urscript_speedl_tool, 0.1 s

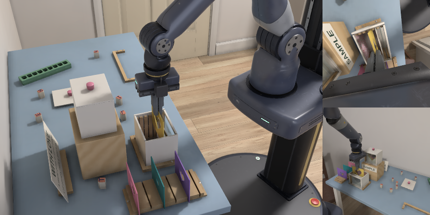R -16 704 869, 0 100 0, 95 0 30, 2. Camera 862, 0 62 78, 100 1 0

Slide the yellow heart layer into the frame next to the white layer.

speedl(in_tool([0.006, 0.008, 0.118, 0.00, 0.00, 0.00]), a=5)
rq_move(255)
